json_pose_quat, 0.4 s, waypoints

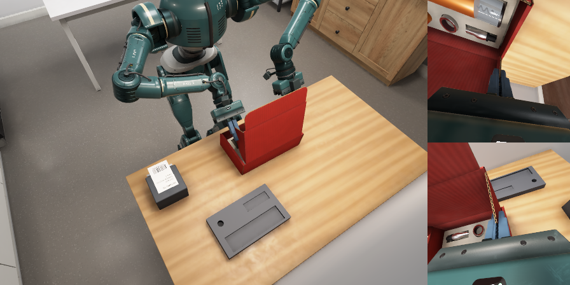R 552 -126 960, 81 -6 -58, -8 -100 -1, 2. L 555 128 974, 56 4 -83, -8 100 -1, 2. Base. Camera 971 -467 1730, -48 28 -83, 51 86 -1
{"right": {"position": [0.552, -0.126, 0.960], "rotation": [0.013, 0.888, -0.040, 0.459], "gripper": 0.002}, "left": {"position": [0.555, 0.128, 0.974], "rotation": [0.295, -0.039, 0.955, 0.007], "gripper": 0.002}, "base": [0.000, 0.000, 0.000]}

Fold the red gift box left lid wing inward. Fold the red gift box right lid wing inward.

{"right": {"position": [0.528, -0.126, 0.925], "rotation": [0.003, 0.785, -0.029, 0.619], "gripper": 0.000}, "left": {"position": [0.524, 0.127, 0.941], "rotation": [0.462, -0.025, 0.887, 0.000], "gripper": 0.000}}
